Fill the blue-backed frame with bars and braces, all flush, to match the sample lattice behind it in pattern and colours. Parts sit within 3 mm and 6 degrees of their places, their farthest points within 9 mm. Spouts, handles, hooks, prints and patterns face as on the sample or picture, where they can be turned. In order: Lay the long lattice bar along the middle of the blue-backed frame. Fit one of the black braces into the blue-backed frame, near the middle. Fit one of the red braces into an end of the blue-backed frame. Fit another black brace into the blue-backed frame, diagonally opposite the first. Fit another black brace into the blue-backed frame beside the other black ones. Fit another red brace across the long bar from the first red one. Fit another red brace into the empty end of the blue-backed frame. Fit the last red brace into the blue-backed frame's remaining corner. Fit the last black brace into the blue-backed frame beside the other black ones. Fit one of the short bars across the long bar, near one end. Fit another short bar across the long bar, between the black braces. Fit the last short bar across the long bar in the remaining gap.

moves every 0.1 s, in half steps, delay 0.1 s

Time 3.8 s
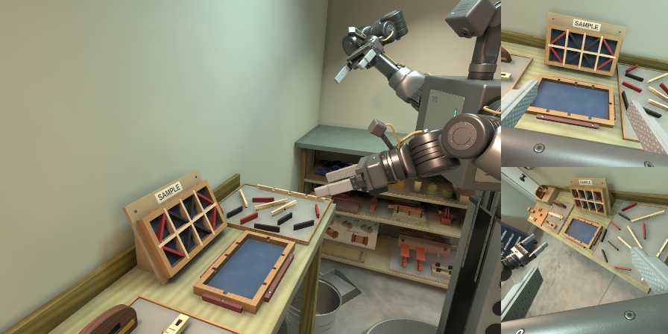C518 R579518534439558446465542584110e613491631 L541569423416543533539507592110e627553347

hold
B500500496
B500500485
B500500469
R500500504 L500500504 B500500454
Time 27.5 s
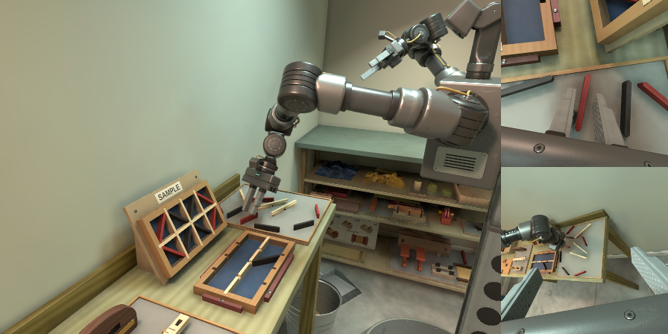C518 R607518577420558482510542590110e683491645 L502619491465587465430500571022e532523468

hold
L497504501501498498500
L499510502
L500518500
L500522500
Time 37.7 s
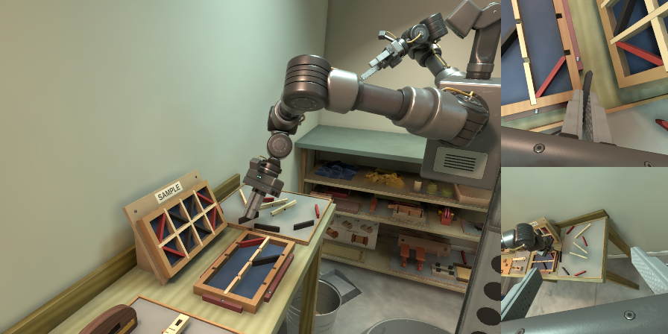C518 R607518577420558482509542590110e683491645 L503613467460586467437500577006e534518439

L491502402500522500500e535512372
L476502401500524500500e546526362
L462504405500524500500e556546360
L458508410500524500500e563566368
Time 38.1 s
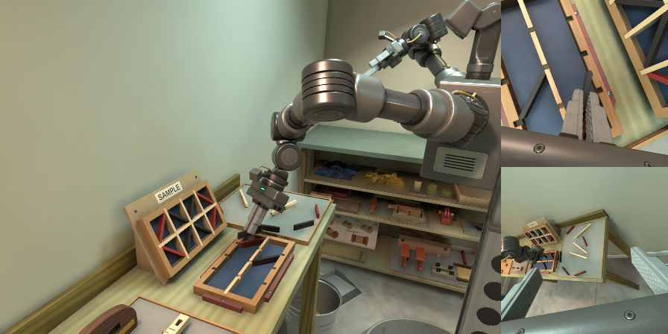C518 R607518577420558482509542590110e683491645 L501614446456586474450500587006e543523411

L461518422499522502500e558566397
L467526437499518502500e548556426
L476524459499512502500e533538456
L485518477499508502500e516522477
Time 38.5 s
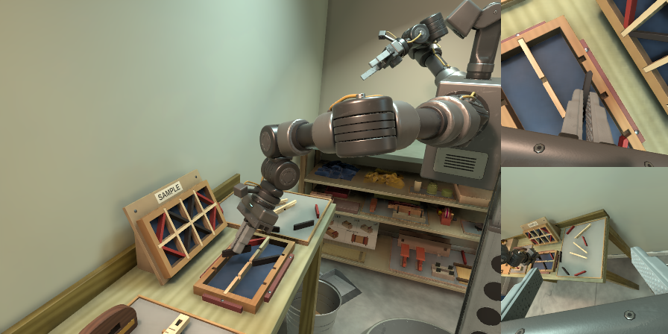C518 R607518577420558482509542590110e683491645 L493618431453586481462500593006e553535395

L494510490e510510489
hold
hold
hold
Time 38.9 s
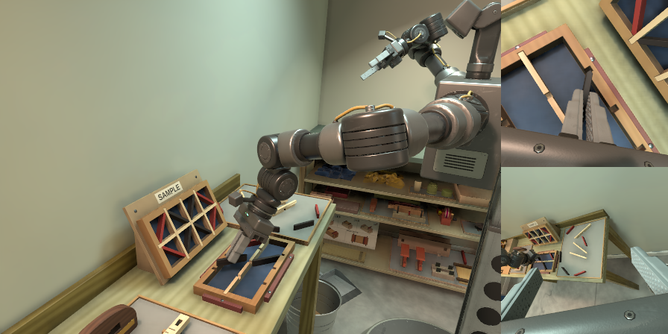C518 R607518577420558482510542590110e683491645 L492620429451585482465500594006e554536393

hold
L500504500501500498500
L500508500
L500516500
L500520500
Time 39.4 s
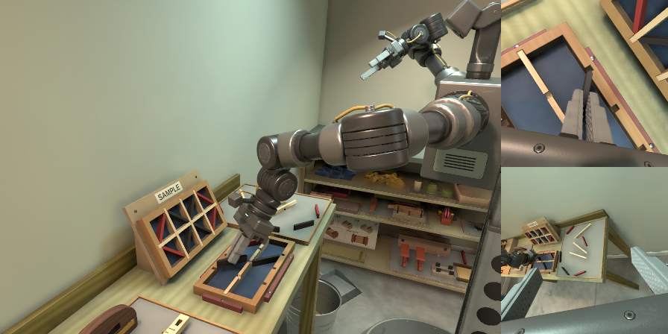C518 R607518577420558482510542590110e683491645 L492621429452586482465500594006e553536394

L500522500
L500526500
L498526499
L498522499
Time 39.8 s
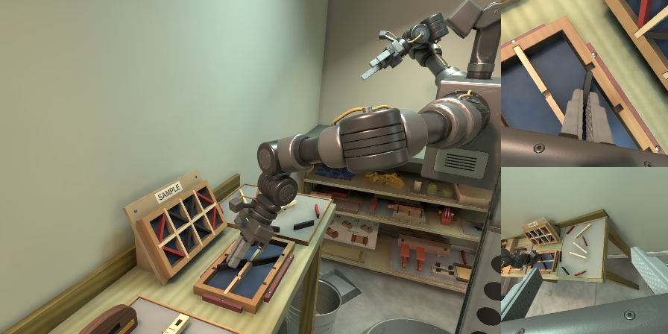C518 R607518577420558482509542590110e683491645 L492624429452586482465500594006e553537394

hold
hold
hold
L499508497
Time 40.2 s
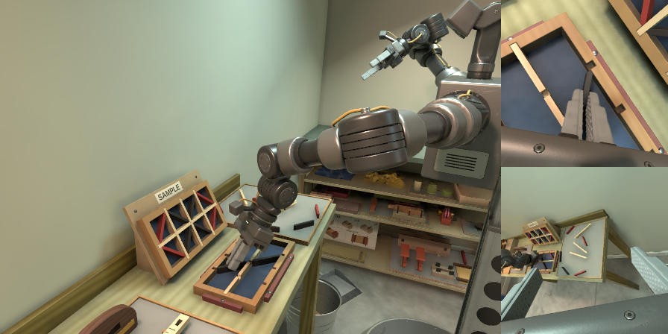C518 R607518577420558482509542590110e683491645 L492625429451585482464500593006e553537395

L499502497501500498516
hold
L498500499
hold
